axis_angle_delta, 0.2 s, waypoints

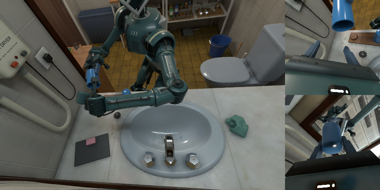R 445 157 308, 41 91 4, -84 36 40, 59. L 509 268 295, 21 -82 -54, -66 29 -69, 77. Base. Camera 399 752 787, -19 -55 -81, -85 50 -15

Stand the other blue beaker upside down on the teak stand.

right position: -0.1 -0.9 -3.4; rotation: -0.95 0.31 -0.01 14.4; gripper: 5.7
left position: 2.8 1.2 -4.0; rotation: 0.87 0.33 0.36 12.5
base: 0.0 0.0 0.0
